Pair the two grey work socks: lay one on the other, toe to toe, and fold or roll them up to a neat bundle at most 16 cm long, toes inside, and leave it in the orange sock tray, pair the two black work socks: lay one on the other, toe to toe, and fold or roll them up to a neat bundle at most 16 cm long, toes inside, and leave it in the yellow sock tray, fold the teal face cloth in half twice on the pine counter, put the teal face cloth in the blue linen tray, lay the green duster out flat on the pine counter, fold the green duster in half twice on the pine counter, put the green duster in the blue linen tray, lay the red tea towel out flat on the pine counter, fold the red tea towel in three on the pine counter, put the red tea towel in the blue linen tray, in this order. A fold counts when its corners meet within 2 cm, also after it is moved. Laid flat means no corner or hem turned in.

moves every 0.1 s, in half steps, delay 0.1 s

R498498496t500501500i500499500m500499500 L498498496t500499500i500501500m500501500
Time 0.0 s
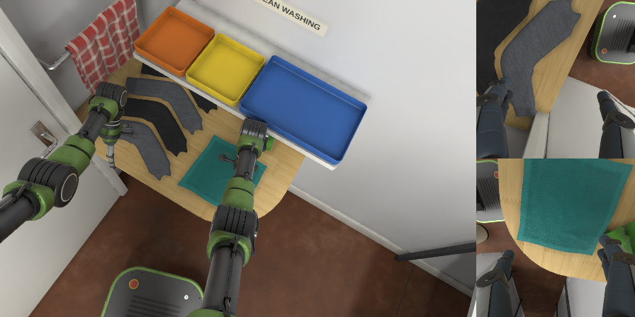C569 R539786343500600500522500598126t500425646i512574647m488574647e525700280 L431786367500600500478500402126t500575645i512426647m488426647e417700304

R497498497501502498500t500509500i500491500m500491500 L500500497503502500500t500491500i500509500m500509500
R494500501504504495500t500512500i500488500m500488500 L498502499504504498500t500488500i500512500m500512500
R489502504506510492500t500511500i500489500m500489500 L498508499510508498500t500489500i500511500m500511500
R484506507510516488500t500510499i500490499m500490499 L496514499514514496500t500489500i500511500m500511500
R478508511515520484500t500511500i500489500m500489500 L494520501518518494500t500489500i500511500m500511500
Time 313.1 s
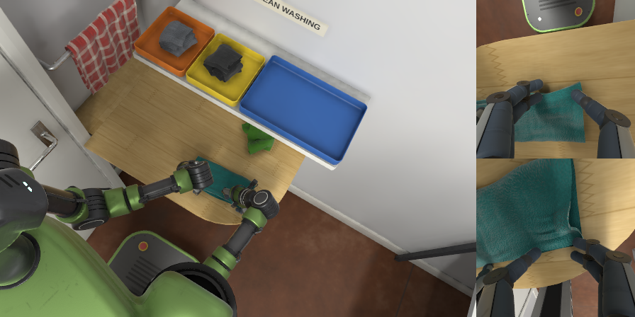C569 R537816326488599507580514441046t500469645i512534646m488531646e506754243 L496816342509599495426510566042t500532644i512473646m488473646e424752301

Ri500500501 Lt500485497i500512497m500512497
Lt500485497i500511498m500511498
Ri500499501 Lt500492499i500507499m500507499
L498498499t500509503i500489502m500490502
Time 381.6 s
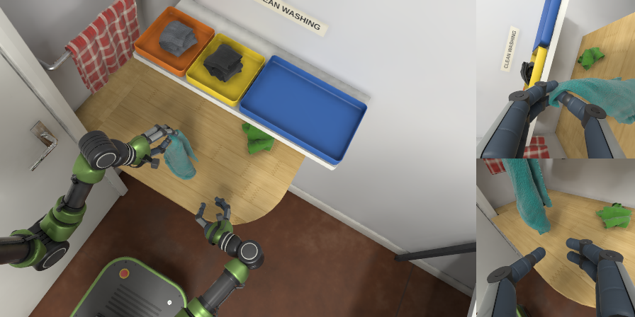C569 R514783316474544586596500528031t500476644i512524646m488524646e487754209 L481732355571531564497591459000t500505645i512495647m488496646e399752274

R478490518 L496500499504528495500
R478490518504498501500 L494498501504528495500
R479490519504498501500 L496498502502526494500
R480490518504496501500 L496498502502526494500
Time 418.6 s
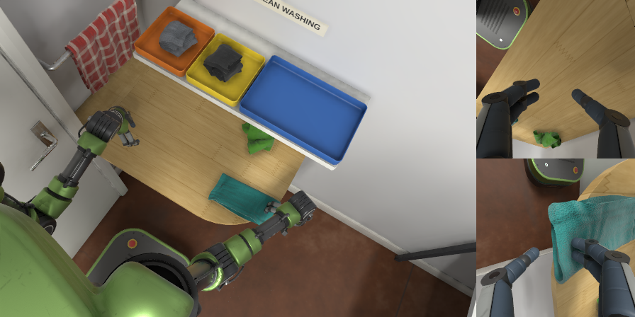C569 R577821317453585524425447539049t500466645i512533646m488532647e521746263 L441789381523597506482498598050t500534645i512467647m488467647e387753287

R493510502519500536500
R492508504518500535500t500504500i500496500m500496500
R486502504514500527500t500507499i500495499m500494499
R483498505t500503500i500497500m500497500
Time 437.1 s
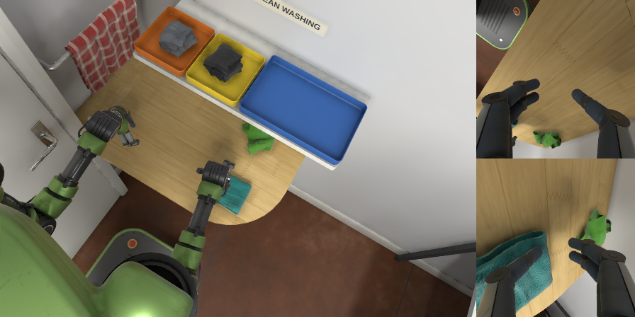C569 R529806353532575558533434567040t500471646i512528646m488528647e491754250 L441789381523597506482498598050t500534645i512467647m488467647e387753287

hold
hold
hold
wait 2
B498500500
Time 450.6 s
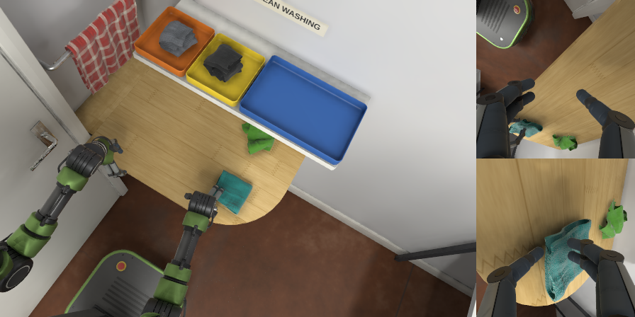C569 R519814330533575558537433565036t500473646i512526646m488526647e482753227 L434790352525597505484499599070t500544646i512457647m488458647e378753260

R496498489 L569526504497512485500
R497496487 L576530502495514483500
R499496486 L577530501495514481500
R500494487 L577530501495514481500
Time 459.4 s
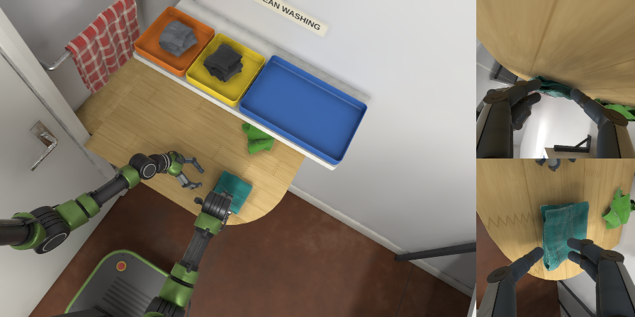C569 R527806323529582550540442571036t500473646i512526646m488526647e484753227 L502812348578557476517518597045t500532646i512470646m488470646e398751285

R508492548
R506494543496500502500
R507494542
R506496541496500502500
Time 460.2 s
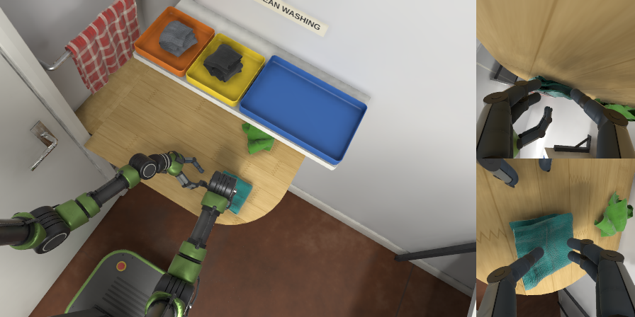C569 R529805337527584548541445573036t500473646i512526646m488526647e490749242 L502812348578557476517518597045t500532646i512470646m488470646e398751285

R501532514
R499530504
R500524500
hold
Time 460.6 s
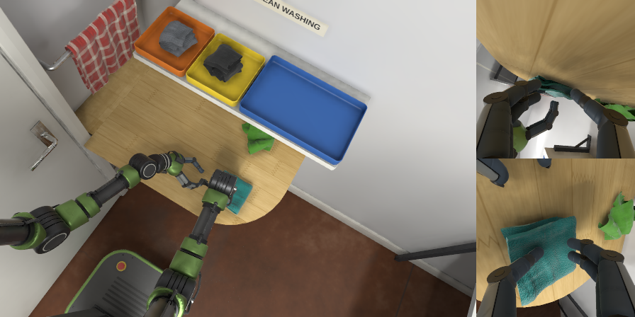C569 R530811339527584547541446573036t500473646i512526646m488526647e491748245 L502812348578557476517518597045t500532646i512470646m488470646e398751285

hold
hold
hold
R500504500t500499500
R498506499
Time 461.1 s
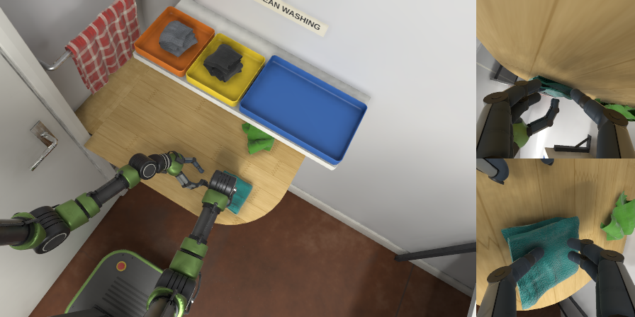C569 R530812339527584547541446573035t500474646i512526646m488526647e491748245 L502812348578557476517518597045t500532646i512470646m488470646e398751285

R497506497
R497502495
R492502491t500498500
R490500487501502498500
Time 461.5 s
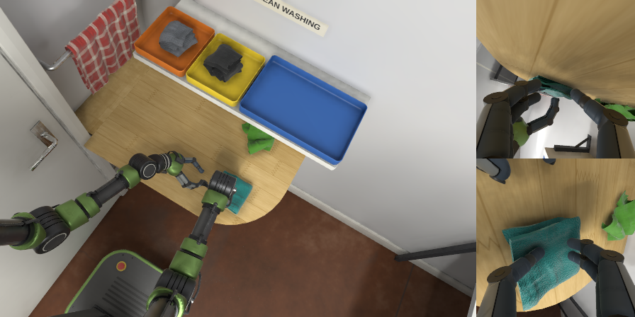C569 R529812339527584548541445573034t500475645i512526646m488526647e491748245 L502812348578557476517518597045t500532646i512470646m488470646e398751285

R485502483t500496500
R484500479501504498500t500496501
R482500478500504500500t500496501
R482500478500504500500t500495501
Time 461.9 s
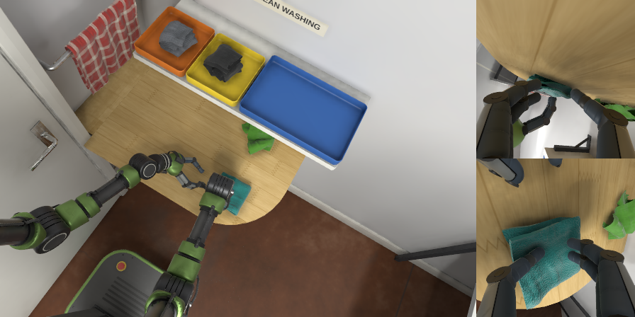C569 R528812337528583548542445572034t500474645i512526646m488526647e489749243 L502812348578557476517518597045t500532646i512470646m488470646e398751285

R482502478500504500500
R482502478501504498500t500495501
R484502479
R485502480503504500500
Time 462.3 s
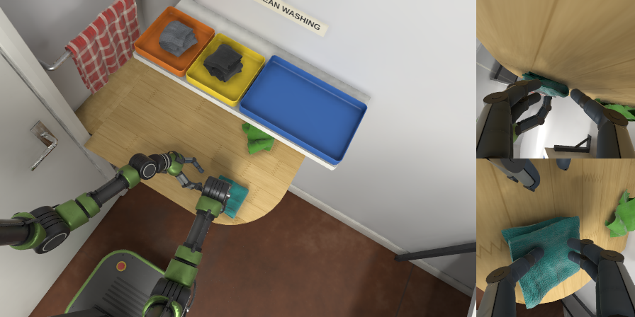C569 R525812334529583547543444571035t500474645i512526646m488526647e488750239 L502812348578557476517518597045t500532646i512470646m488470646e398751285

R487502481
R489500486t500495502
hold
R495502493
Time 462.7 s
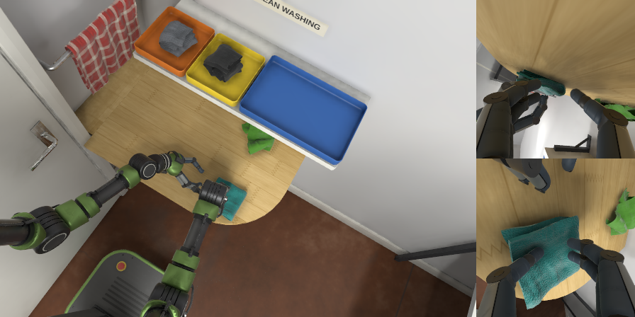C569 R524812332530583548544444570036t500473645i512526646m488526647e486751236 L502812348578557476517518597045t500532646i512470646m488470646e398751285

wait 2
R495502496500498500500 L494498498500502500500
R494502495500496500500 L486498499
R491502492500492500500 L474496497497502500500
R488502490500488500500 L464496497497502500500
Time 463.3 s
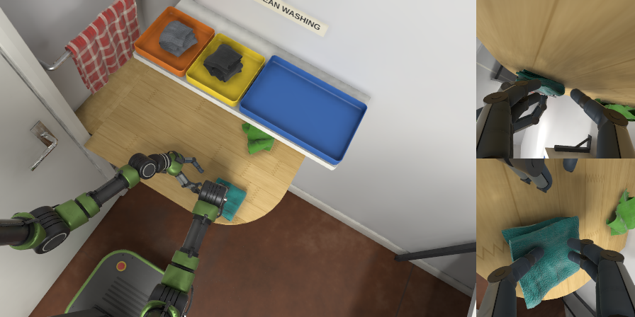C569 R523812331530583548544444570035t500473646i512526646m488526647e486751235 L501812348578557475518518597045t500532646i512470646m488470646e398751284

R486502489499484502500t500494500 L453494498496504502500
R484502487499482502500 L446492497496504502500
R483502486500480500500 L443492497493506502500
R483502486500480500500 L440492498
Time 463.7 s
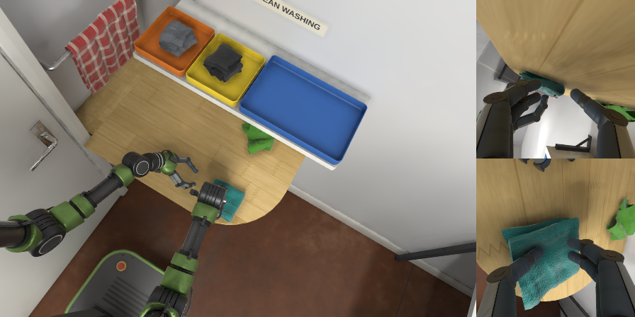C569 R522812330526583550539444573036t500473645i512526646m488526647e486752234 L496811348577557473519520596045t500532646i512470646m488470646e395752283

R481502485500478500500 L440492498493506502500
R483502486500478500500 L440492498495506503500
R483502486500478500500t500496501 L440492498495506503500
R483502486500480500500 L440492498495506503500
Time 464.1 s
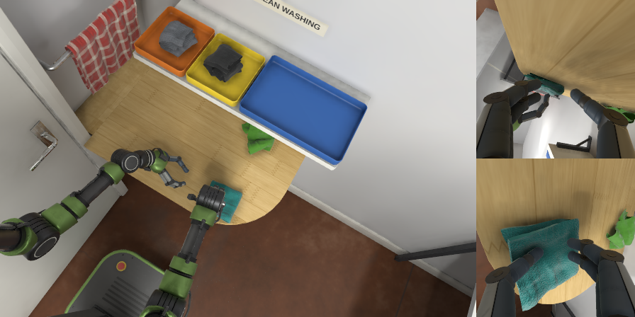C569 R519812329520583552531444577037t500472645i512526646m488526647e485752231 L486810348576557469521523595045t500532646i512470646m488470646e391753280

R481502485500480500500 L440492498495506503500
R481502485500480500500 L441492496495504503500
R481502485500478500500 L444492496495504503500
R483502486500478500500 L451492497496504502500
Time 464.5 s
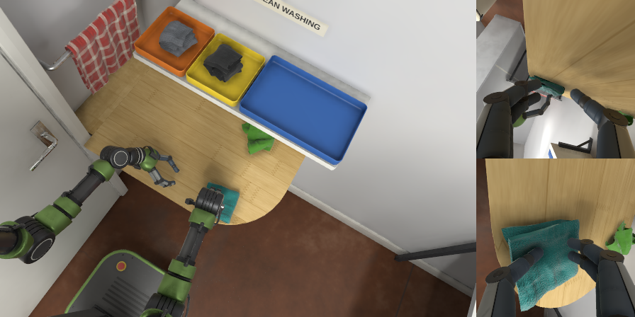C569 R516812327514583554521444580036t500472645i512526646m488526647e484753229 L476809347574558465524527593045t500532646i512470646m488470646e388753277

R483502486500478500500 L460494498496504502500
R483502486500480500500 L468496498
R481502485500480500500t500497501
R481502485500480500500
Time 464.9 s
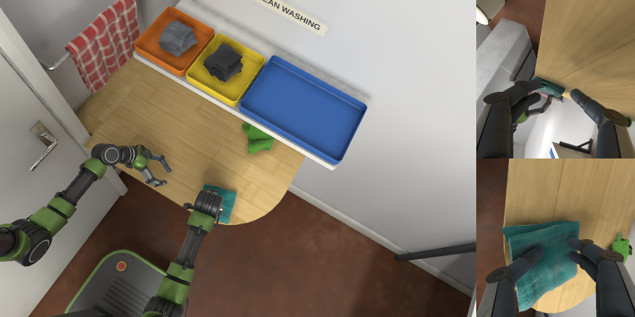C569 R514812325509583556513444582037t500472645i512526646m488526647e483753227 L470809347572558463525529593045t500532646i512470646m488470646e387754276

R481502485500478500500
R481502485499478502500
R481502485499478502500
R481502485499480502500t500496501
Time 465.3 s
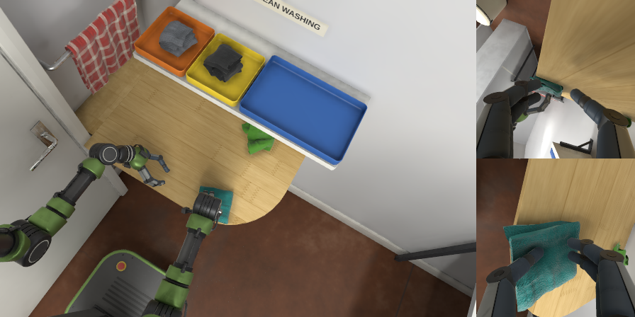C569 R511812323502583556503444583036t500473645i512526646m488526647e482753225 L469808347572558462525529592045t500532646i512470646m488470646e386754276

R481502485500480500500
R481502485500480500500
R481502485500478500500
R483502486500478500500
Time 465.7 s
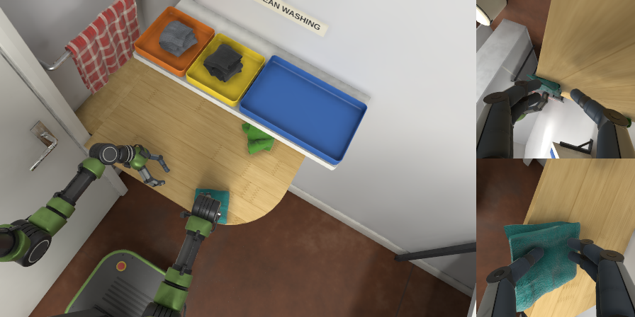C569 R509812322496583556494444583036t500473646i512526646m488526647e482753223 L469808347572558462525529592045t500532646i512470646m488470646e386754276

R484502485500480500500t500497501
R486502486500482500500
R487502487500486500500
R489502491500490500500
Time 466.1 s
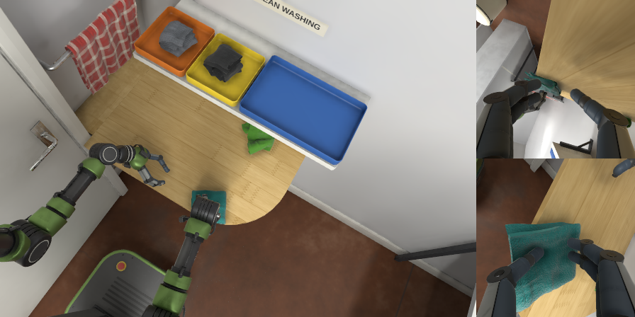C569 R506812320490583555485444581036t500473646i512526646m488526647e481754221 L469808347572558462525529592045t500532646i512470646m488470646e386754276

R492502494
Rt500496501
hold
hold
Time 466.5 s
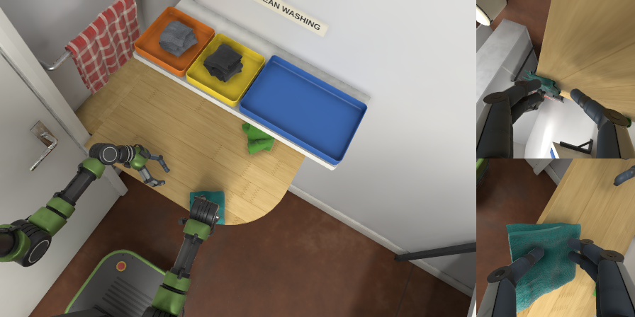C569 R506812319489583555482444581036t500473646i512526646m488526647e481754221 L469808347572558462525529592045t500532646i512470646m488470646e386754276

R497498497 L498496499497496500500t500502500i500497500m500497500
R497494497 L498494496495492503500
R498488496 L498490493491488505500t500502500
R498482496 L499488489485482509500
R499478494t500497500 L500484484481476510500
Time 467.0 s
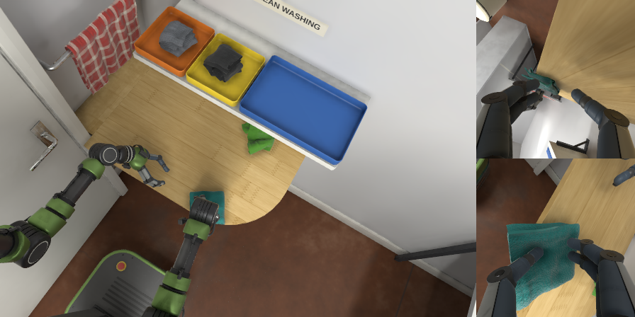C569 R505811319489583555482444581037t500471646i512526646m488526647e481754221 L469807347573558464519533592049t500534646i512467646m488467646e386754275

R499474494 L500484482478472511500
R499474494t500499499 L500484477477470512500
R501476493t500498499i500505500m500505500 L500488477477470512500
R502482491504500501500t500494499i500510500m500510500 L503492474474470513500
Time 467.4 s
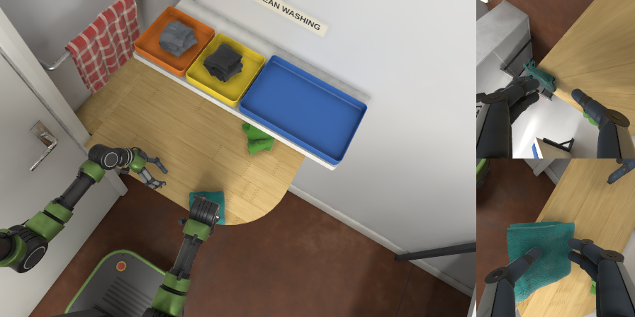C569 R505807318488583555482444581040t500469646i512527646m488527647e481754220 L469805344575558468503545589049t500534646i512467646m488467646e384754271

R504486485506502502500t500494500m500509500 L504496473474470513500
R505490478510502503500 L505496468474468513500
R506490471512504502500 L506500464476468514500
R505490465512504502500 L506500461476468514500
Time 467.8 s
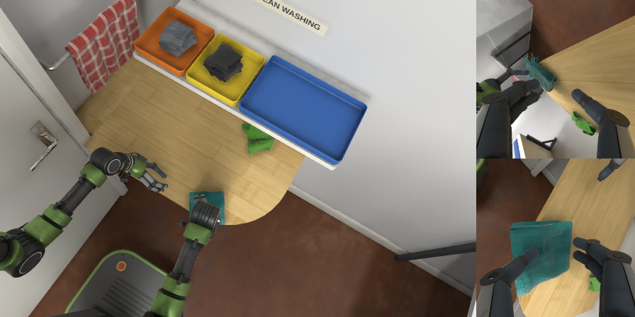C569 R506805316488581557484441579054t500464646i512535646m488535647e480754218 L470805340575559472487555582049t500534646i512467646m488467646e383754269

R506490461512504502500 L508500458476470514500
R507492459513504503500 L510500456477470512500
R508494458513504503500 L513502456476470511500
R506496458513504503500 L515502456474468513500
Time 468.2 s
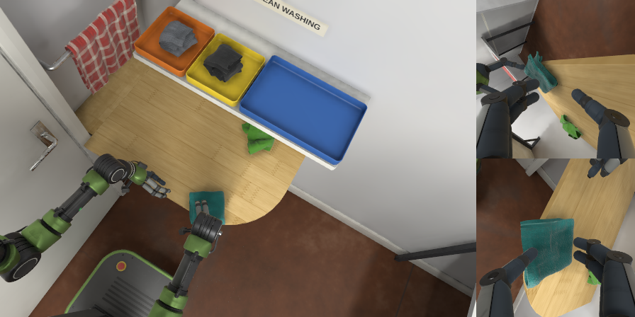C569 R507804311488577563486436576055t500464646i512535646m488535647e477754211 L471805334575561477470564571049t500534646i512467646m488467646e381754267

R504496460513506503500t500496500i500504500m500504500 L518502458474468513500
R502498463514506501500t500495500m500505500 L523502462476468514500
R501500467514506501500t500496500i500504500m500504500 L526504465476470514500
R497504472519504502500 L533506465476470514500
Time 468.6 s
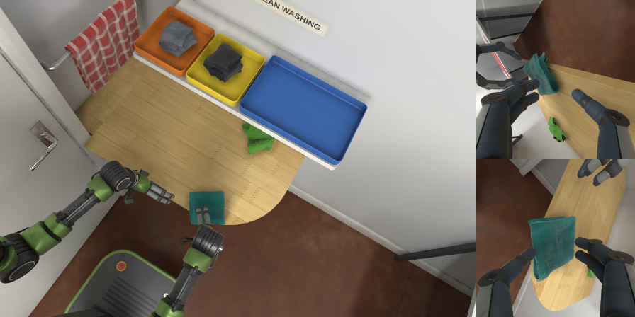C569 R508804304489571569489430570062t500459646i512539646m488539647e472753202 L475806327575564482452570553049t500534646i512467646m488467646e381754266

R497508475523504503500 L538508466474470513500
R496516476526504503500 L545512464474470513500
R496522476529506503500 L549514462474470513500
R496528479529506503500 L550518461476470514500
